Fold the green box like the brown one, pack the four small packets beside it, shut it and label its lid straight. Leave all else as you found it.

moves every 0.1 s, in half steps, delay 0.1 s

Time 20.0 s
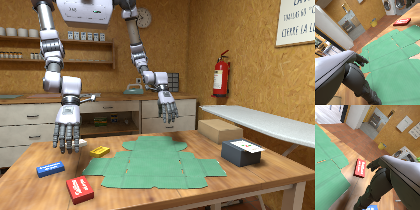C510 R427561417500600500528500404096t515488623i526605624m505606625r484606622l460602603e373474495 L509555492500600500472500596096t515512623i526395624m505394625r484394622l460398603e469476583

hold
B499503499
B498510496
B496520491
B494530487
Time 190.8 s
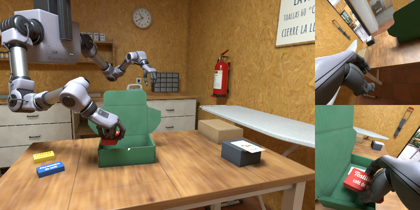C510 R455563443502594534600495508053t515511624i523579625m505579625r488542556l472540551e358531459 L487518586504600496428505569035t515478624i523428625m505428625r489460566l473462559e408505649

R511554530502482501500
R505568514500492500500
R499568504
R498564499
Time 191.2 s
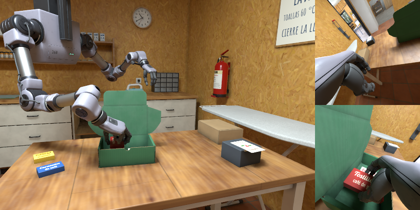C510 R458574451496594535597495524053t515511624i523579625m505579625r488542556l472540551e365531463 L487518586504600496428505569035t515478624i523428625m505428625r489460566l473462559e408505649

R500550497
R500534500
R502516501
R500504500
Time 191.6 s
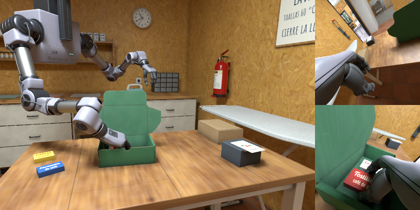C510 R458585451496594535597495524053t515511624i523579625m505579625r488542556l472540551e366531464 L487518586504600496428505569035t515478624i523428625m505428625r489460566l473462559e408505650

hold
hold
Rt500510499i500496500m500495499
Rt500503500i500499500m500498500
Rt500499500i500501500m500501500
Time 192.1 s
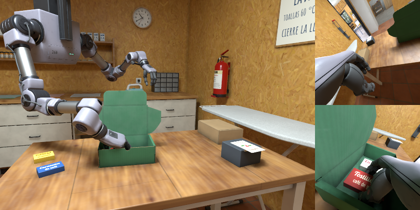C510 R458586451497594534597495524053t515511624i523579625m505579625r488542556l472540551e366531464 L487518587504600496428505569035t515478624i523428625m505428625r489460566l473462559e408505650

hold
Ri500501500m500501500
Rt500499500i500501500m500501500
Rt500497500i500503500m500503500
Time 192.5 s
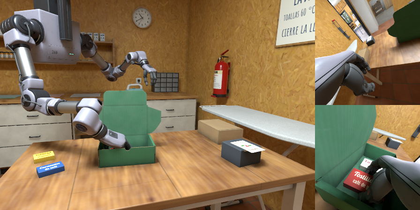C510 R458586451497594534597495524057t515509624i524581625m505580626r488542556l472540551e366531464 L487518587504600496428505569035t515478624i523428625m505428625r489460566l473462559e408505650

Rt500493500i501507500m500508500r500499503l500499502
Rt500495500r500499505l501497504
Rt500498500r500498506l500498507
Rr500499505
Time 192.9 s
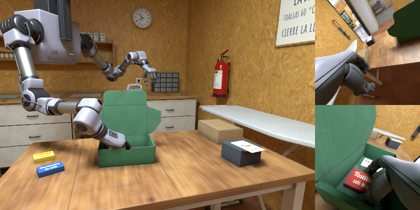C510 R458585451497594534597495524068t515504625i524587625m505587626r488541559l473538553e366531464 L487518586504600496428505569035t515478624i523428625m505428625r489460566l473462559e408505650

Rr500499504l500500505
Rr500500503l500501505
hold
R500496500r500500501l500501503
